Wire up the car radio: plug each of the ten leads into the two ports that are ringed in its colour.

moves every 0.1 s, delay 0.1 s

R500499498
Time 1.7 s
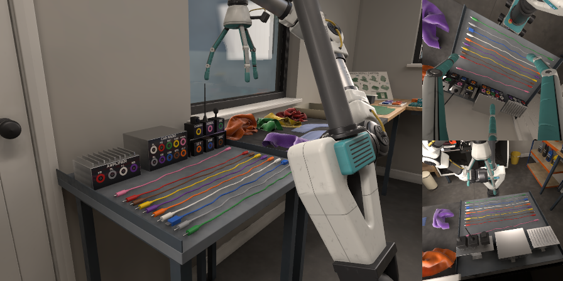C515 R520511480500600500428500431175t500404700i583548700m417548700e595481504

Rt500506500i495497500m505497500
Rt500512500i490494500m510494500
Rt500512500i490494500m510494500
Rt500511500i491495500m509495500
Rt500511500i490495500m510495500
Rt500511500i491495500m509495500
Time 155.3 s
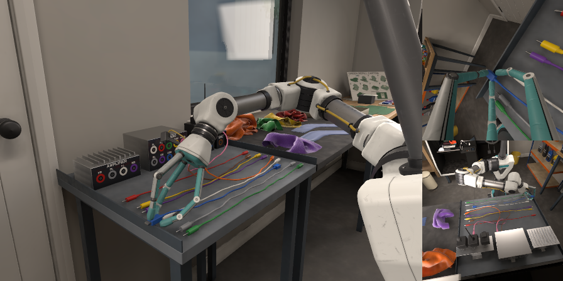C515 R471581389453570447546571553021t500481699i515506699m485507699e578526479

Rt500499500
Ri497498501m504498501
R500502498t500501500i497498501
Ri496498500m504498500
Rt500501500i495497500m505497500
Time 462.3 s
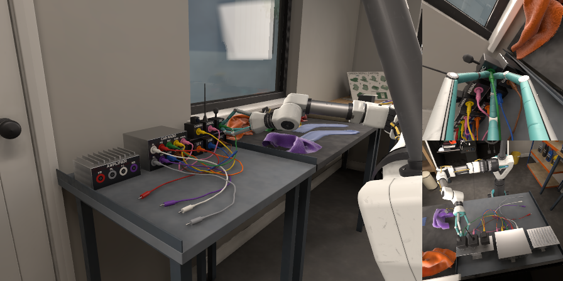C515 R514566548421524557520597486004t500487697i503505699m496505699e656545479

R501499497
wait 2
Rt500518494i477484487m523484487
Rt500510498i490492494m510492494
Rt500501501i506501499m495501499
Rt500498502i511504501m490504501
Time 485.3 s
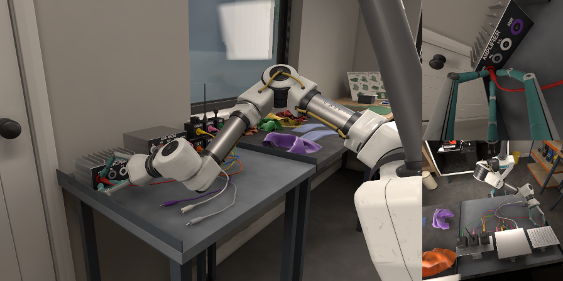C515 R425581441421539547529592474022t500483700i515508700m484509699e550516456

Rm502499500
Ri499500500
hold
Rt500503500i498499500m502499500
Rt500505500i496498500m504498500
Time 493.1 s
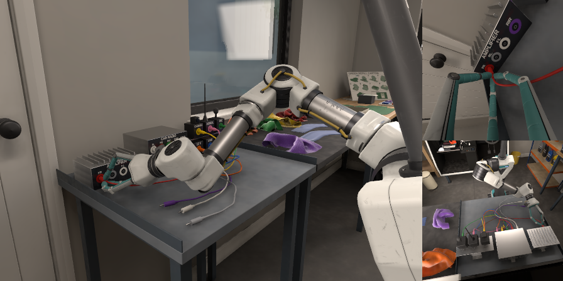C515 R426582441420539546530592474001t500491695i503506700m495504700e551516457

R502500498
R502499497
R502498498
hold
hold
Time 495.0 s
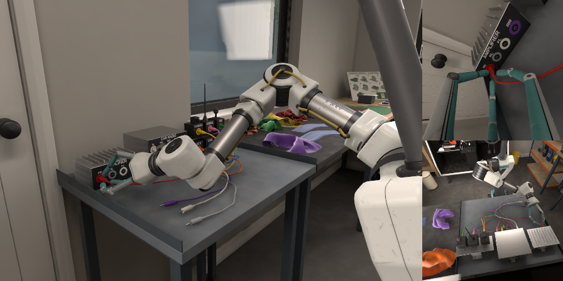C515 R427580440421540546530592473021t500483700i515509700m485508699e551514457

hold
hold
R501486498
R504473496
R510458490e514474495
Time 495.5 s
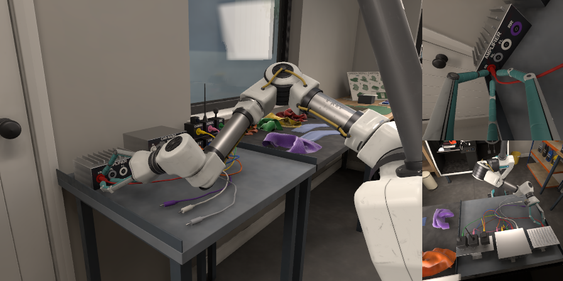C515 R427578440421539546530592473021t500483700i515509700m485508699e552514457

R516453484e518469494
R522455479e518468491
R524464477e516475493
R518476483
hold
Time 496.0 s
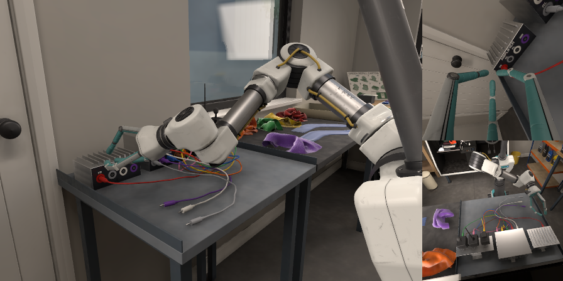C515 R436559432421539546530592473021t500483700i515509700m485508699e560500453

hold
hold
hold
hold
R499498498500499500500
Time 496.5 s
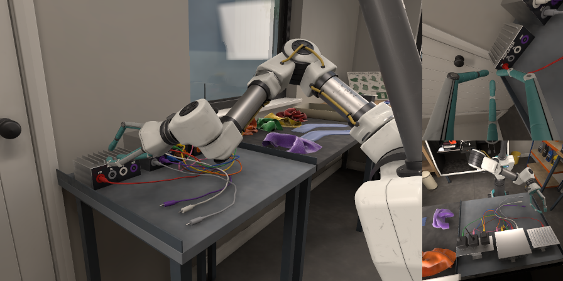C515 R436559432421539547530592473021t500483700i515509700m485508699e560499453

R497495496499498502500
R494489493497495504500
R490483489496492506500e506506510
R488476486494489508500e511505513
R487469483493486510500e515505516
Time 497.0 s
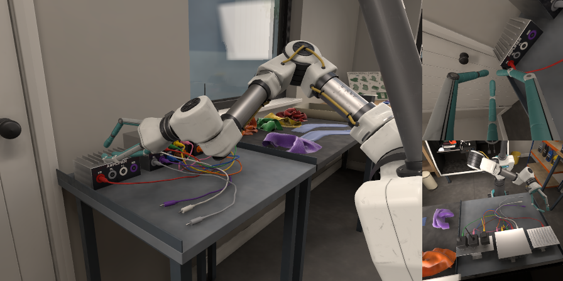C515 R433554428415536538527592471021t500483700i515509700m485508699e562500456

R487462480493483511500e517509520
R490456479493480512500e520513524
R494451477493477513500e524514526
R501446477494475514500e527516527
R509445477497473514500e530516527
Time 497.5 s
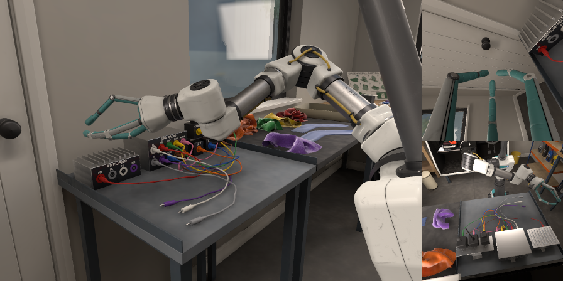C515 R428536419404525511520593468021t500483700i515509700m485508699e569502462

R518448479500473513500e532519528
R527453481503472512500e535520528
R536461483506472509500e537524529
R542472486508472506500e537524526
R548484487511474503500
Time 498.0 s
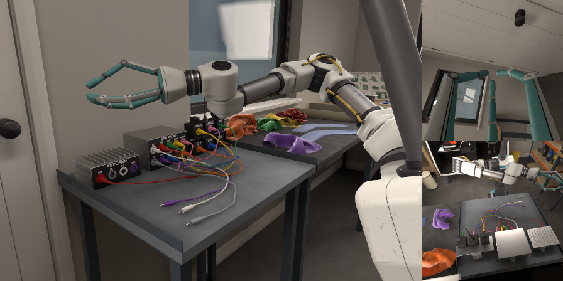C515 R438515408404508472515596477021t500483700i515509700m485508699e584507473

R551497488513475499500e534521520
R553508489515477495500e530521517
R553518492516480490500e527517513
R551528497517484485500e523513510
R549533503517488482500e521509507
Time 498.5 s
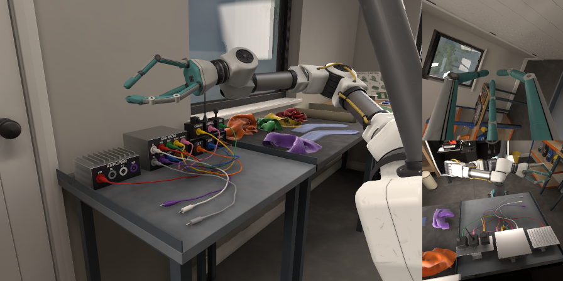C515 R464519402421525444526596506021t500483700i515509700m485508699e601515481

R546534509518492480500e517506505
R543536516517496479500e513507504
R538535524517501479500e512505503
R535531529516504480500e513502502
R533526532516507482500e510502501
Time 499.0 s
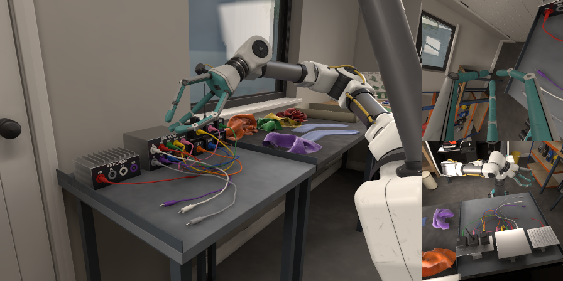C515 R483536411436559451551581529021t500483700i515509700m485508699e608516482

R528522534514508484500e508501500
R524518533513509486500e507502501
R521513529511508488500e506500500
R517509524509508491500e504501500
R512505518506506493500e504500500
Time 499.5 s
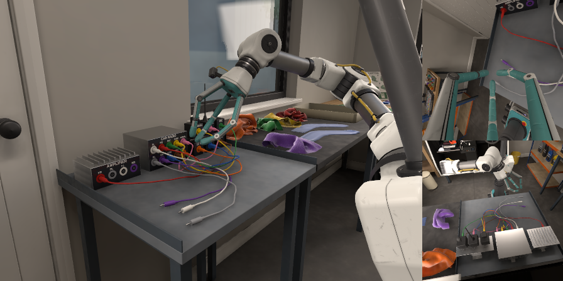C515 R494546426445578470570563535021t500483700i515509700m485508699e612516482

R508503511504504496500e502503501
Re501501500
hold
hold
hold
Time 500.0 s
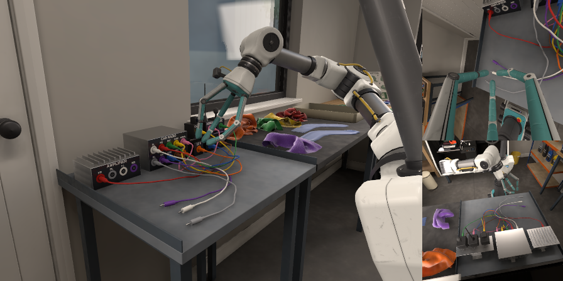C515 R496547430446581475573559534021t500483700i515509700m485508699e613516482

hold
R500499499
hold
R498505497
R492518495
R485532492500500499500
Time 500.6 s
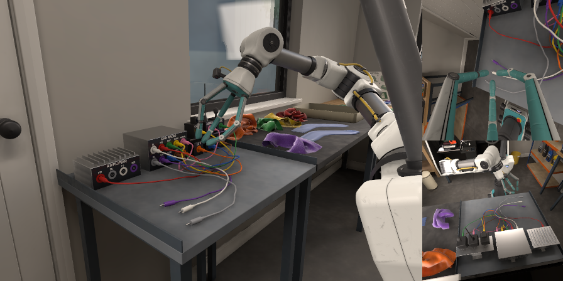C515 R496549429446581475573559534021t500483700i515509700m485508699e612516482

R481542490
R479546489
R479548488
R480545489e482512503
R482541490e482511502
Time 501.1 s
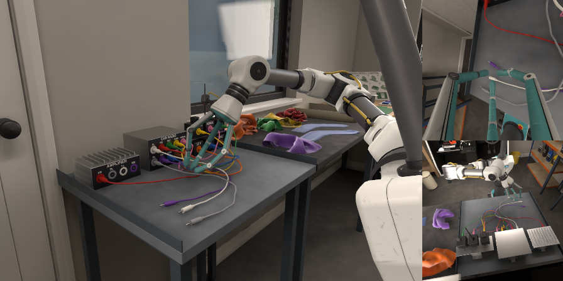C515 R488567426447581475574558534021t500483700i515509700m485508699e605521484

R487531491
R493518494
hold
R500499498
R500499499
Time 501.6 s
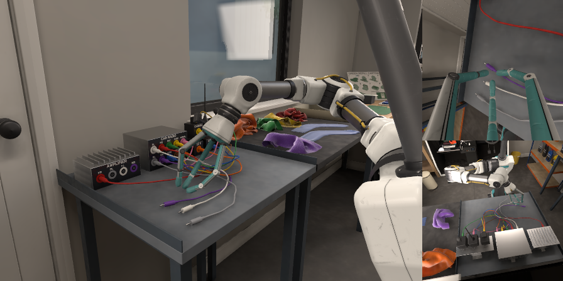C515 R483577424447581475573559534021t500483700i515509700m485508699e600523484

hold
hold
R490501494501499500500
R481505490501497500500
R476510488500496500500
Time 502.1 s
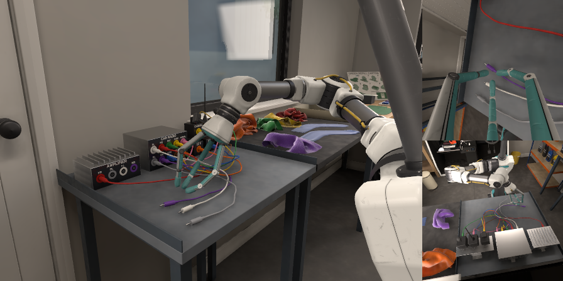C515 R482577423447581475573559535021t500483700i515509700m485508699e599523484

R479514490500495500500
R488515494
R494514496
R499513498
R500511498
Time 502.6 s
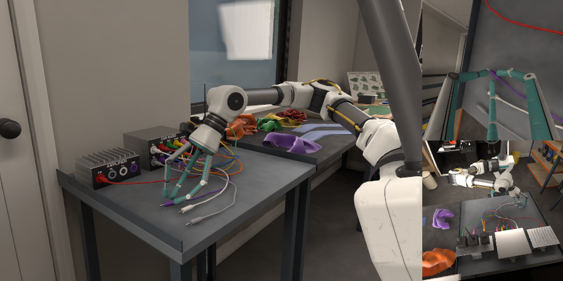C515 R475584420449581472571558538021t500483700i515509700m485508699e590527483

R501509499
R500506499
hold
Rm500503501
Rt500503500i499502501m502502501
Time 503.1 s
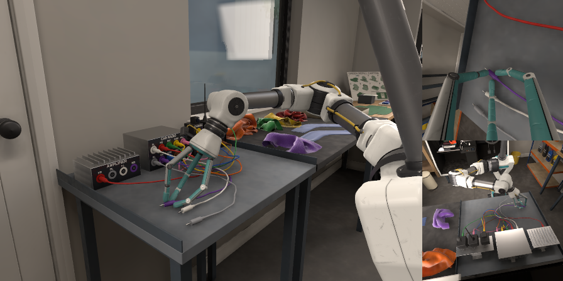C515 R475586420448581472571559538019t500483700i514506698m486506698e590528484

Rt500506500i497501501m503501501
Rm504501501
Rt500501500i497501501m504501501
Ri501503501m504500501
Rt500504499i498501500m502501500
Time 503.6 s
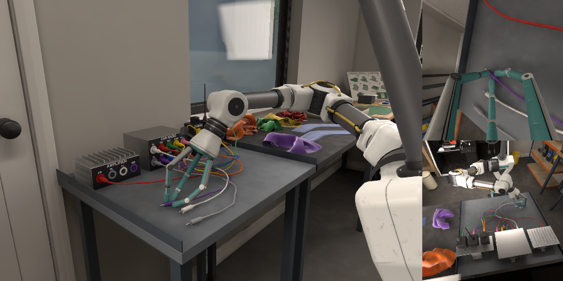C515 R475586420448581472571559538012t500486700i512504699m489504699e590528484

Rt500506498i497501499m502501499
hold
Rt500504499
Ri497500500m503500500
hold
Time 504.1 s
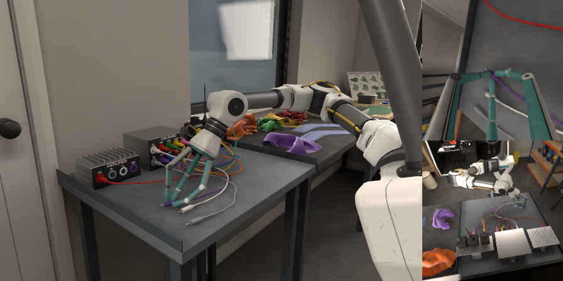C515 R475586420448581472571559538011t500487699i512505699m489504699e590528484

hold
R493502495500498499500
R485501490500496499500
R474502484500493499500e472504493
R468502480500491500500
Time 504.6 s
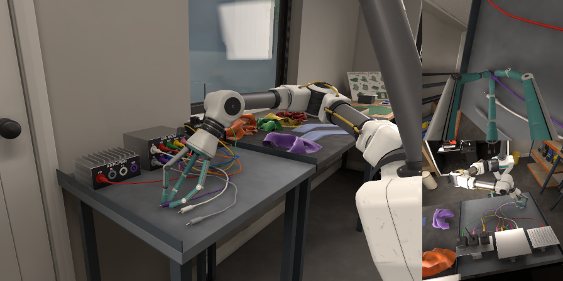C515 R471586418450581470570559541011t500489699i511505699m489504699e585528483

R465502479500490500500
R466502479500490500500t500501500m504500498
R471502483501492500500
R479502486501494500500
hold
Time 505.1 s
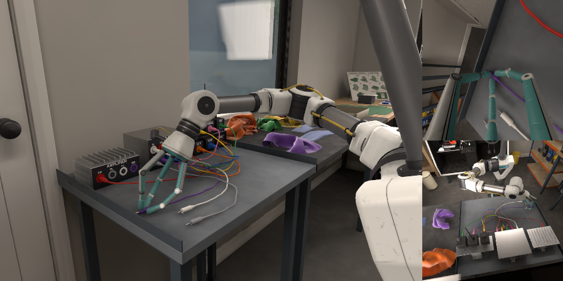C515 R459586411454581464564559549010t500489699i511505699m490505699e573531478

R495502495
hold
hold
R500482500500498499500
R499464500501495498500
